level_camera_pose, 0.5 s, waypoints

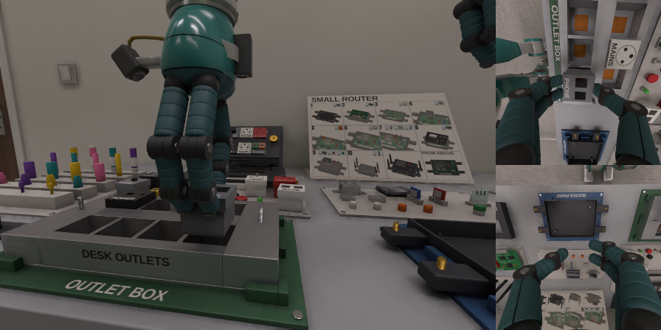R 264 -82 202, 0 100 0, -99 0 11, 30, tips 0 -24 146, 12 23 147, -12 23 147. L -38 52 191, 0 100 -1, 16 1 99, 39, tips 0 28 145, 12 -28 146, -12 -28 146. Base. Camera 133, 0 16 99, 100 0 0
R566479301500600500401500511030t500500500i500500500m500500500 L491513298500600499516501599039t500500500i500500500m500500500 B500500500

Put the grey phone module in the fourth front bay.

R566479301500600500401500511031 L491518298500600498515502599025t500483494i500514496m500514496
